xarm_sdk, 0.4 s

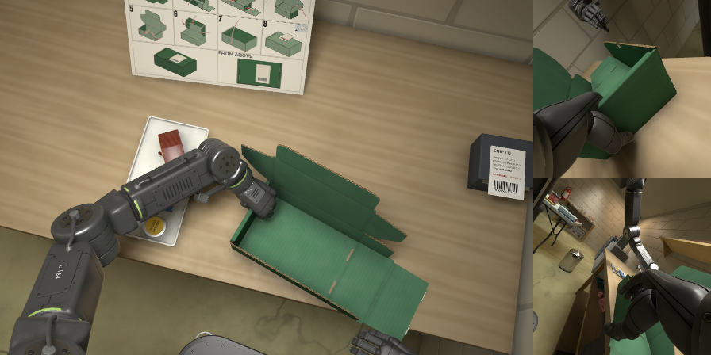R 280 -214 923, 7 44 -90, 14 89 44, 50, tips 13 8 104, 18 71 105, 4 71 105, -11 71 102, -23 73 92. L 486 99 837, 1 -1 -100, 21 98 0, 3, tips 13 -28 104, 16 -44 105, 5 -44 105, -11 -43 102, -23 -42 91. Base. Camera 194 -38 2043, 30 12 -95, 37 -93 0
right.set_servo_cartesian([280.4, -213.8, 922.8, 153.8, 0.0, 171.3])
right.set_gripper_position(525)
right.move_thumb(12.6, 8.2, 104.1)
right.move_index(17.7, 70.6, 104.9)
right.move_middle(3.8, 70.6, 105.2)
right.move_ring(-11.0, 71.1, 102.2)
right.move_little(-23.0, 72.9, 92.0)
left.set_servo_cartesian([486.4, 98.5, 836.7, -179.9, 0.7, 167.9])
left.set_gripper_position(33)
left.move_thumb(13.4, -28.0, 103.5)
left.move_index(16.2, -43.9, 104.9)
left.move_middle(4.6, -43.6, 105.2)
left.move_ring(-10.7, -42.8, 102.4)
left.move_little(-23.0, -42.1, 91.5)
base.move(0.0, 0.0, 0.0)

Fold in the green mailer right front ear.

right.set_servo_cartesian([287.5, -194.5, 885.5, 153.9, -0.2, 171.3])
right.move_thumb(12.7, 8.5, 104.1)
right.move_index(17.6, 70.2, 104.9)
right.move_middle(3.8, 70.1, 105.2)
right.move_ring(-10.9, 70.6, 102.1)
right.move_little(-22.9, 72.9, 92.0)
left.set_servo_cartesian([484.6, 99.3, 825.4, -180.0, 0.0, 168.2])
left.set_gripper_position(0)
left.move_thumb(16.5, -58.4, 87.8)
left.move_index(16.6, -27.0, 96.7)
left.move_middle(4.3, -35.0, 100.9)
left.move_ring(-9.7, -37.5, 100.1)
left.move_little(-22.7, -41.1, 91.1)
base.move(0.1, 0.0, 0.0)
